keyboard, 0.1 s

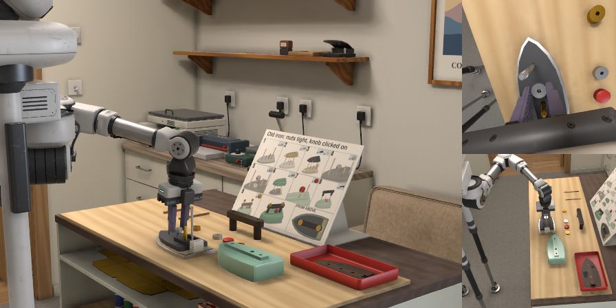R -142 513 1837, -9 99 12, 80 0 60, 25. Base. Camera 580, 0 17 99, 100 0 0

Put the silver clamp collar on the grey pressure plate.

> f2 x10
